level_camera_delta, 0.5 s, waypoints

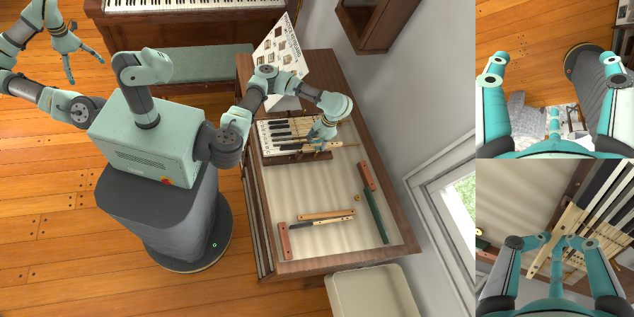R 378 940 579, -1 100 -6, -10 6 99, 6, tips 0 -15 145, 6 7 142, -5 8 142. L -582 782 815, 0 100 0, 91 0 42, 142, tips 0 82 147, 71 -41 147, -71 -41 147. Base. Camera 1082, 4 88 47, 100 -5 0

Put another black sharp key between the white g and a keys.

R486536593500496500504t500524485i480485482m519485483 L500500500 B500500500
